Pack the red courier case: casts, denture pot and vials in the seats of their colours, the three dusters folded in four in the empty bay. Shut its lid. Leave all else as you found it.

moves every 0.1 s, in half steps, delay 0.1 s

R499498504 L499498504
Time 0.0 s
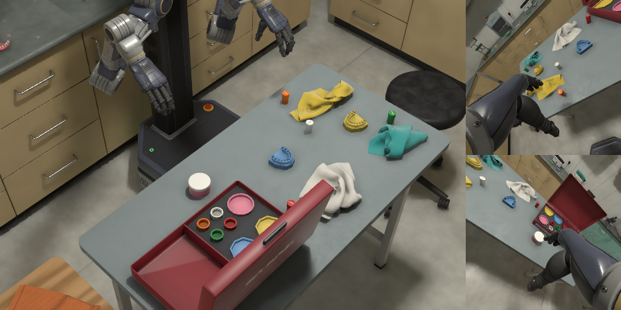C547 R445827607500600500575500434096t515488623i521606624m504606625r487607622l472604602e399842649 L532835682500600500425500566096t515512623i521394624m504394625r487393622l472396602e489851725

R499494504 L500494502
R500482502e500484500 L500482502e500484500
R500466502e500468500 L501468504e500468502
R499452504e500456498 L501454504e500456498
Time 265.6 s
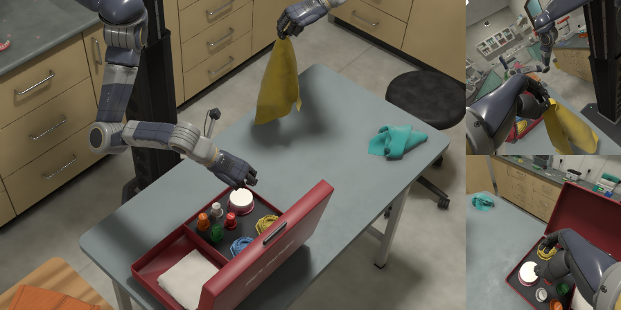C547 R510836543519590538589501454036t515521624i524572626m506572625r490540566l478539559e414826566 L539782629463593504583531546000t518456622i524442625m506444625r490457556l478458551e569781701

R544502562528492486500
R546504564531492486500e522512513
R547504565531494486500e520512514
R545506567531494486500
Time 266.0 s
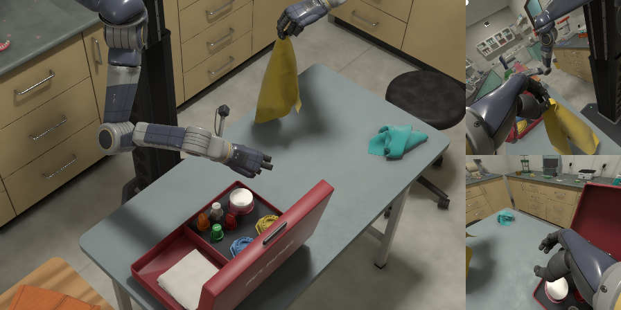C547 R520836557525577558591501459036t515521624i524572626m506572625r490540566l478539559e419830569 L539782629463593504583531546000t518456622i524442625m506444625r490457556l478458551e569781701

R545506567531494486500
R545506567529494488500
R544506565529494488500
R541508562529494485500
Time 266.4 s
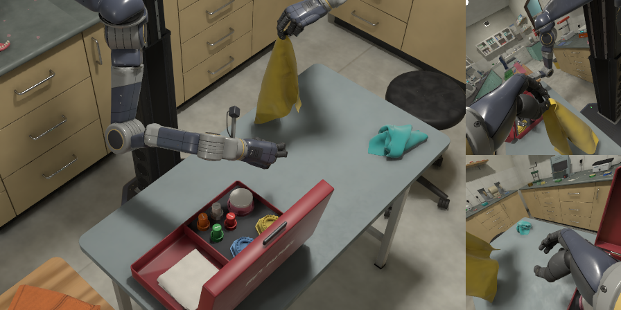C547 R531837573528559575593501464036t515521624i524572626m506572625r490540566l478539559e424833574 L539782629463593504583531546000t518456622i524442625m506444625r490457556l478458551e569781701

R539508559529494485500
R533508559525494489500
R529508560519496494500e513506512
R526506560517498495500e511506512
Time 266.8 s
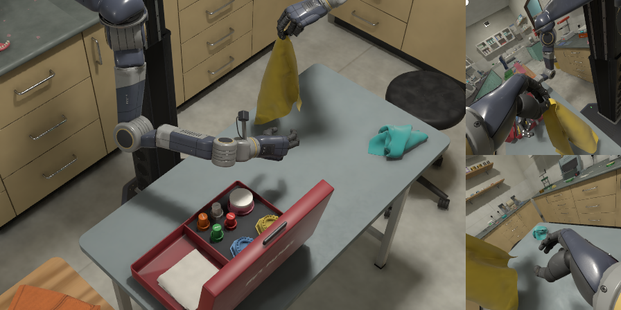C547 R540839586529540587595500469036t515521624i524572626m506572625r490540566l478539559e429835579 L539782629463593504583531546000t518456622i524442625m506444625r490457556l478458551e569781701

R526508560516498494500e513506515
R523508557517498493500
R521508551519498494500
R516508539517498495500
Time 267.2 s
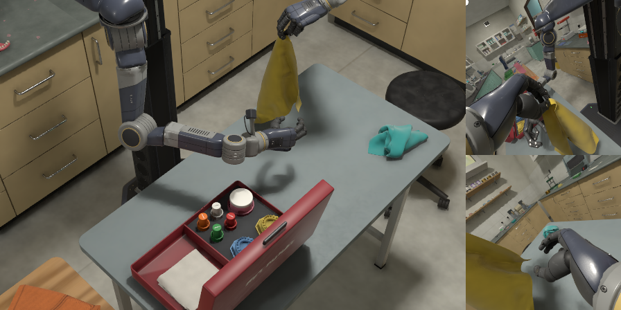C547 R545840599528527592596500471036t515521624i524572626m506572625r490540566l478539559e432837582 L539782629463593504583531546000t518456622i524442625m506444625r490457556l478458551e569781701

R511506530514498495500
R505502517510498496500
hold
hold
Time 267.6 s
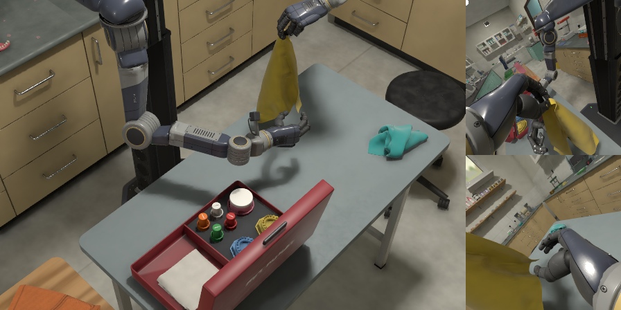C547 R548841605527517595596500472036t515521624i524572626m506572625r490540566l478539559e434838585 L539782629463593504583531546000t518456622i524442625m506444625r490457556l478458551e569781701

hold
hold
hold
hold
hold
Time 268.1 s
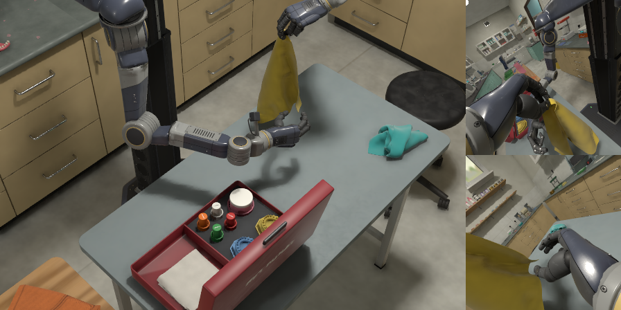C547 R548841605527517595596500472036t515521624i524572626m506572625r490540566l478539559e434838585 L539782629463593504583531546000t518456622i524442625m506444625r490457556l478458551e569781701

hold
hold
hold
hold
R501500510i500499500
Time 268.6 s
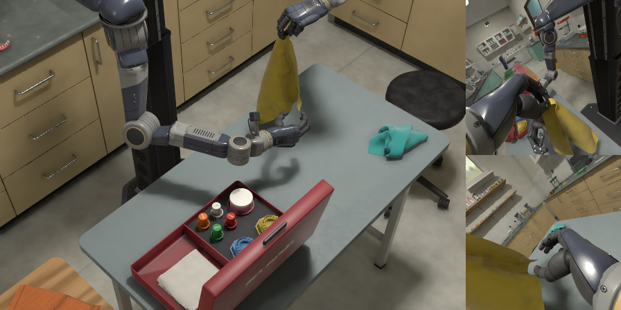C547 R548841605527517595596500472036t515521624i524572626m506572625r490540566l478539559e434838585 L539782629463593504583531546000t518456622i524442625m506444625r490457556l478458551e569781701

R504502520t500501500
R507502529t501505499i500497499m500497499l501500499
R509502535t500502500i500498500m500498500l501500500
R510504536t500504500i500497500m500498500
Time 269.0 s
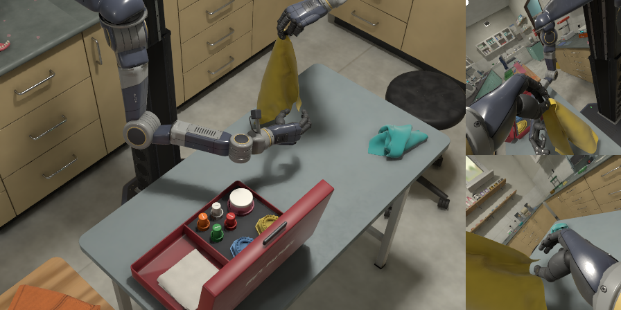C547 R549841608527517595596500472034t515523624i524571625m506572625r490540566l479539559e434838585 L539782629463593504583531546000t518456622i524442625m506444625r490457556l478458551e569781701

R509504535t500500501i500499501
R507504529t500504500i500498500m500498500
R504502523t500499500i500501500m500499500
Ri500501500
